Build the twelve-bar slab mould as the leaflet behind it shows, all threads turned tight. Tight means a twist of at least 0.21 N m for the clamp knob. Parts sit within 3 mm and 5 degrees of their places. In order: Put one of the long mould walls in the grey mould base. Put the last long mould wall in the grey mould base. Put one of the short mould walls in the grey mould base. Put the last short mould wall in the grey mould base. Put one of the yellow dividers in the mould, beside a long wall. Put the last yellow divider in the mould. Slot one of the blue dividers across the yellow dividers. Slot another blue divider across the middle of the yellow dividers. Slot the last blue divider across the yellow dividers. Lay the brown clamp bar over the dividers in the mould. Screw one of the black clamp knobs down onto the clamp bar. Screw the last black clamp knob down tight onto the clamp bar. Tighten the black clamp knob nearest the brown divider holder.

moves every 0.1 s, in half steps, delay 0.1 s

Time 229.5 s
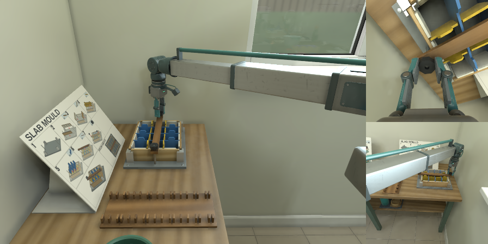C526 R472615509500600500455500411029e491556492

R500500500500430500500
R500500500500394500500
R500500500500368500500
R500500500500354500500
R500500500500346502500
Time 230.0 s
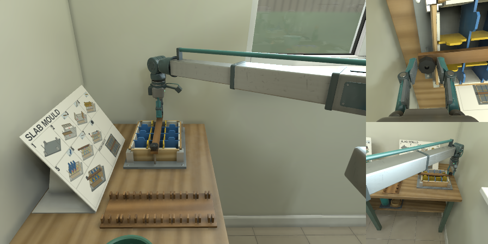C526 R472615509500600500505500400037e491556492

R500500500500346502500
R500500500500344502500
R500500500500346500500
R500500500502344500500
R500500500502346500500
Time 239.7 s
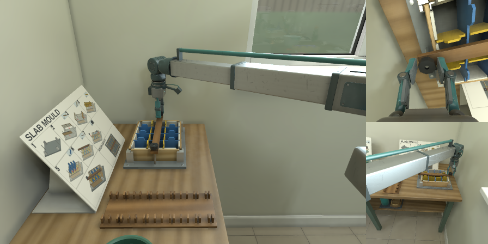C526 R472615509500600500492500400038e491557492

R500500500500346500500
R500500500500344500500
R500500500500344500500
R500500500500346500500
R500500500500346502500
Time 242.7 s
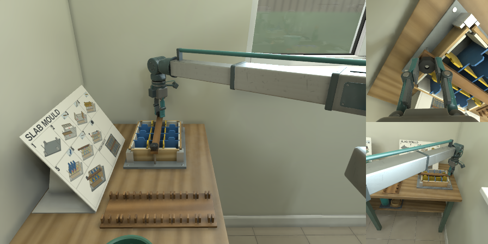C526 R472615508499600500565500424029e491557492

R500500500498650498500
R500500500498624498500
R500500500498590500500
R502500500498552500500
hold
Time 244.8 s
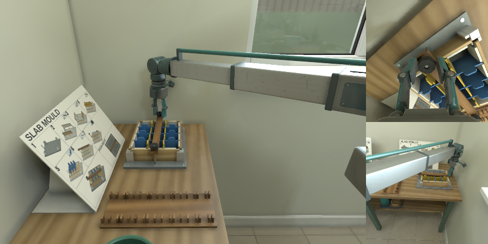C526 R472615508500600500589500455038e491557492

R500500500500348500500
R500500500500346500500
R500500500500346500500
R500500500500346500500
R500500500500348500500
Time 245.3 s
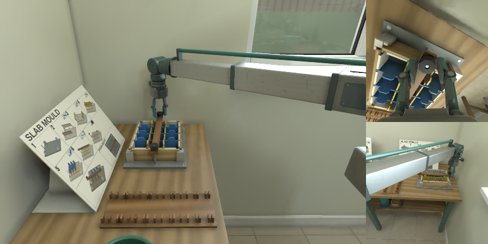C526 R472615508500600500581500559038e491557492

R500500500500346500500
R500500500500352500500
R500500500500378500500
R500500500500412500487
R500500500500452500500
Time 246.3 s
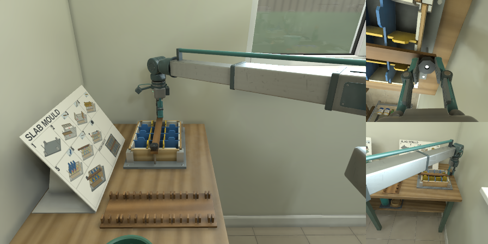C526 R472615509500600500476500597029e491557492

R500500500500636500500
R500500500500642500500
R500500500498644500500
R500500500498646500500
R500500500498646500500
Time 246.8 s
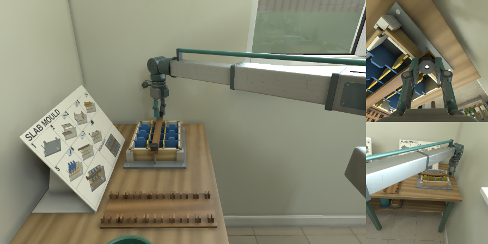C526 R472615509500600500568500573029e491557492

R500500500500646500500
R500500500500646500500
R500500500500646500500
R500500500500646500500
R500500500498646500500
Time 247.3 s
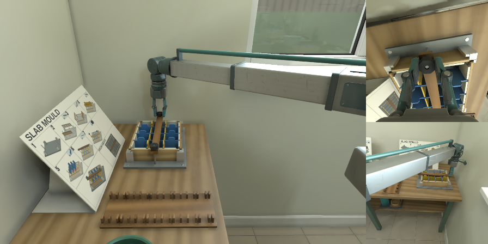C526 R472615509500600500598500478029e491557492

R500500500498646500500
R500500500498646500500
R500500500498646500500
R500500500498640500500
R500500500498616500500
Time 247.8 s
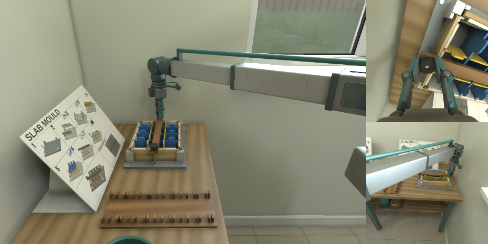C526 R472615509499600500530500405029e491557492

R500500500498586500500
R500500500498550500500
hold
R500500500498508500500
hold
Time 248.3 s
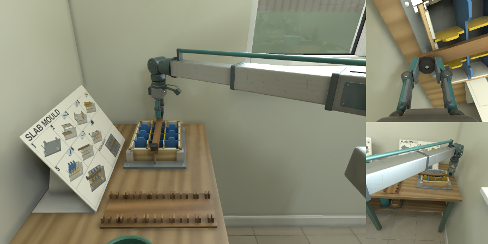C526 R472616509499600500472500404029e491557492

hold
hold
R500500500500498500510
R500500500500488500509
R500500500500460500500
R500500500500426500500
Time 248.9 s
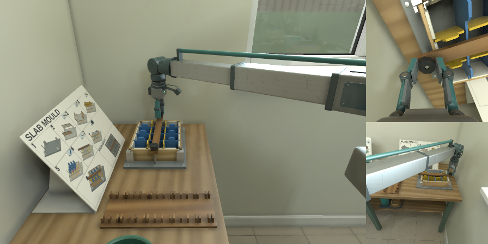C526 R472616509499600500475500403037e491557492

R500500500500390500500
R500500500500366500500
R500500500500352500500
R500500500500348500500
R500500500500346500500
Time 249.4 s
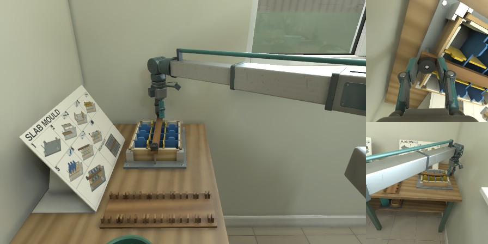C526 R472616509500600500555500416038e491557492

R500500500500346500500
R500500500500344500500
R500500500500344500500
R500500500500344500500
R500500500500346502500
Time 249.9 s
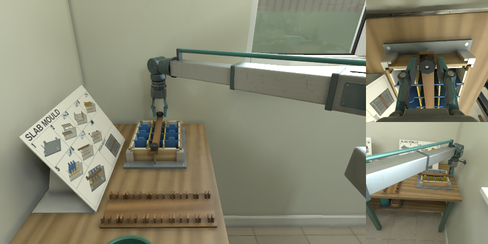C526 R472616509500600500599500512038e491557492

R500500500500346502500
R500500500500350502500
R500500500502376500500
R500500500502410500477
R500500500500448500500
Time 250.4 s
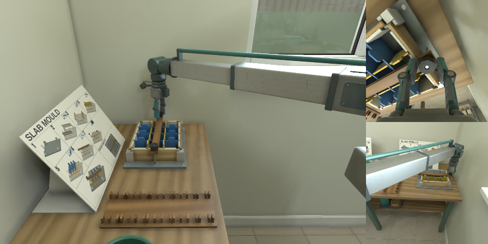C526 R472616509499600499548501588038e491557492

hold
hold
hold
hold
R500500500500506500500
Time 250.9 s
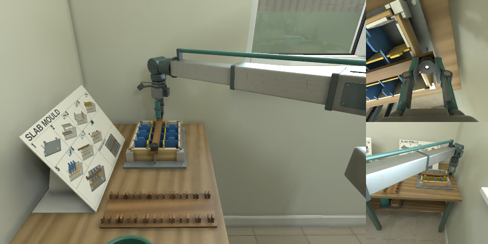C526 R472616509499600499527501596028e491557492

R500500500500528500500
R500500500500558500500
R500500500500594500500
R500500500500620500500
R500500500500636498500
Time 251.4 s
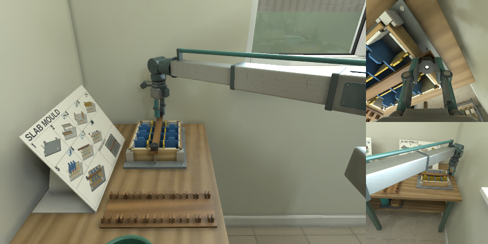C526 R472616509499600500558501581028e491557492

R500500500500642498500
R500500500498644498500
R500500500498640500500
R500500500498622500500
R500500500498602500500
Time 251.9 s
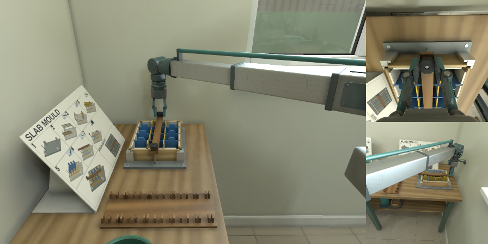C526 R472616509499600500600501504028e491557492

R500500500498586500500
R500500500498578500500
R500500500498564500500
R500500500498548500500
R500500500498528500500
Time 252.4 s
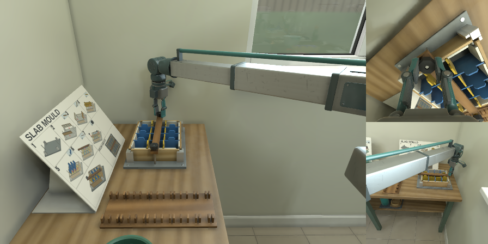C526 R472616509499600500580501440028e491557492

hold
hold
hold
hold
R500500500498524500500
R500500500498546500500
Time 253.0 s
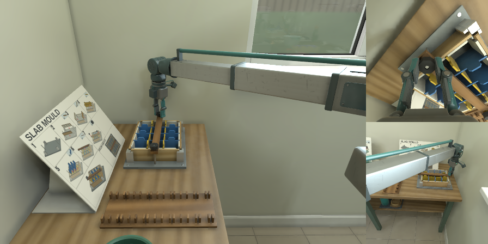C526 R472616509499600500575501433028e491557492

R500500500498566500500
R500500500498570500500
R500500500498564500500
R500500500498550500500
R500500500498532500500
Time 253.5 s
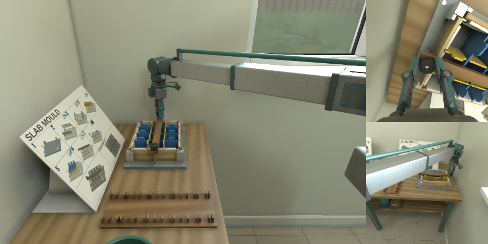C526 R472616509499600500541500409028e491557492

hold
hold
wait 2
R500500500500504500513
hold
hold
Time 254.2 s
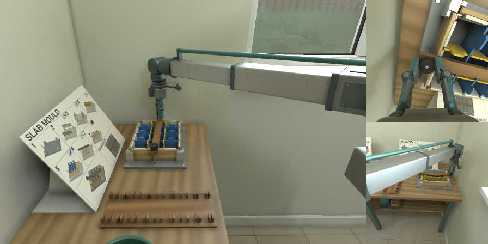C526 R472616509499600500533500405028e491557492

hold
hold
hold
R500488498500498500500
R499466496500496498500
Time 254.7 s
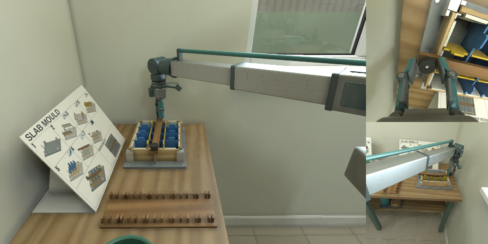C526 R472616509499600500531500405042e491557492

R500448486500478498500
R501442471500450498500
R501452455500424500500
R501466447500410500500
R500484439500398500500
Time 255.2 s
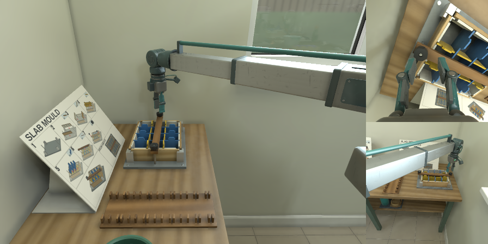C526 R472606504500600500557500418041e491549489

R501494433500386500500
R500500427500374500500
R502500423500368500500
R499500419500364500500
R501500419500362500500
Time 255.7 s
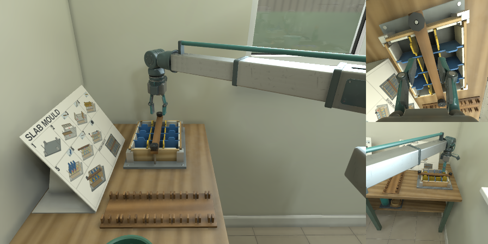C526 R473605489500600500599500489041e492547475

R501500421498362500500
R501500421498362500500
R501500421498362500500
R501500419500362500500
R501500419500362500500
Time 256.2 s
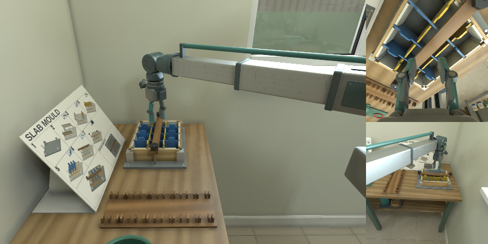C526 R473605472500600500564500577041e493547460

R501500421500362500500
R499500421500362500500
R499500421500362500500
R501500421500364500500
R501500421500366500500
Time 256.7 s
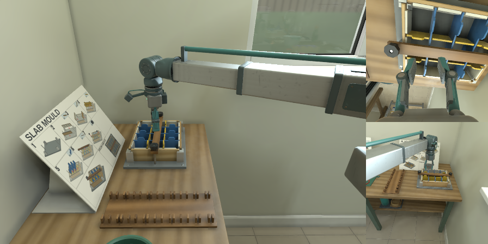C526 R473605457500600500480500598041e494547445

R503502429500376500500
R500504435500388500500
R501516445500402500500
R500534449500412500500
R501550459498432500500
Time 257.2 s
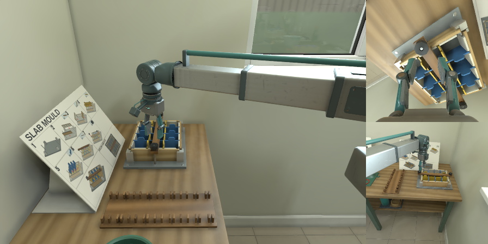C526 R473606442500600500409500542041e495548431

R500558476498458500500
R500548490
R500530498500494500500
hold
hold
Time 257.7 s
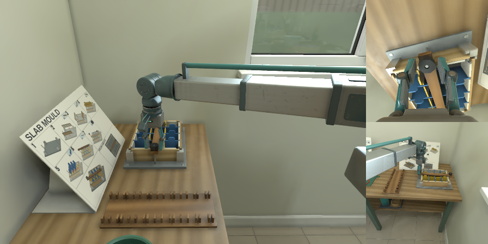C526 R473615438500600500402500519042e496556427

hold
R500500500500500500473
hold
hold
hold
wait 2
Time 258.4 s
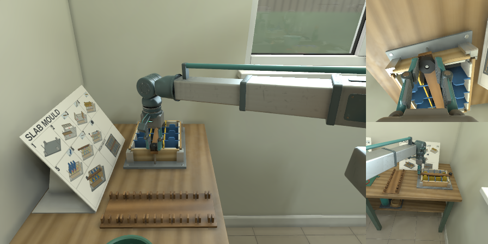C526 R473615438500600500402500519029e496556427

R500500500500518500500
R500500500500550500500
R500500500500590500500
R500500500500622500500
R500500500500642500500
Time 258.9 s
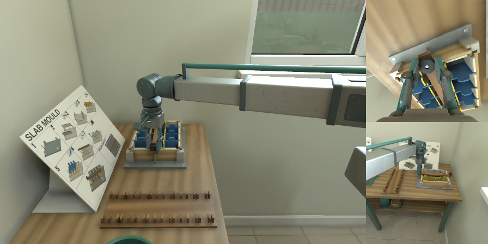C526 R473615438500600500406500533028e496556427

R500500500500652500500
R500500500500654500500
R500500500500656500500
R500500500500656500500
R500500500500656500500
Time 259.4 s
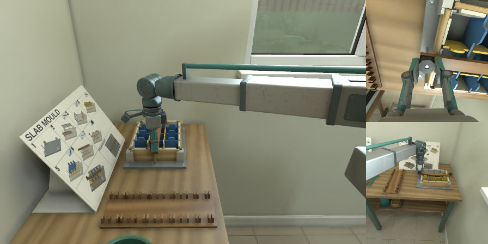C526 R473615438500600500478500598028e496556427

R500500500500642500500
R500500500500618500500
R500500500500596500500
R500500500500584500500
R500500500500574500500
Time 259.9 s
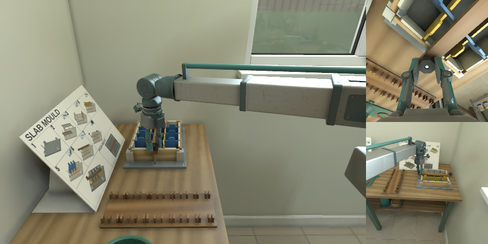C526 R473615438500600500574500567028e496556426

R500500500500560500500
R500500500500542500500
hold
R498500500500514500500
hold
